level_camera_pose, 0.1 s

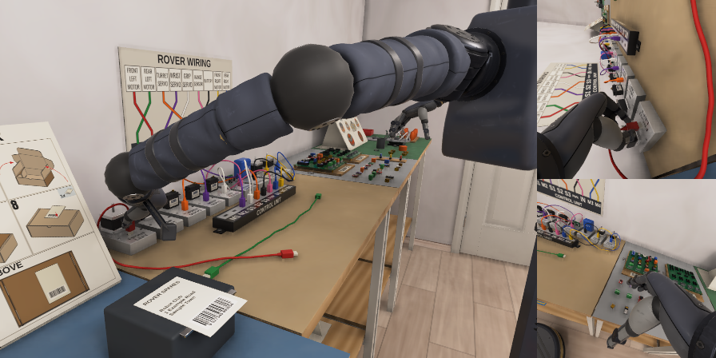R 492 161 1247, -19 94 -28, -84 0 55, 96, tips 15 -12 123, 21 106 124, 4 106 125, -13 107 122, -28 104 102. L -275 277 693, -64 67 37, -46 5 -89, 4, tips 16 -34 124, 16 -60 126, 7 -44 65, -10 -42 58, -21 -41 52. Base. Camera 335, 0 25 97, 100 -2 0
R623540562481594472416500555096t500500500i500500500m500500500r500500500l500500500 L431569423436567537454505411004t500500500i500500500m500500500r500500500l500500500 B500500500

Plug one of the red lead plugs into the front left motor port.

L431569423436567537454504411000t501494498i501506498
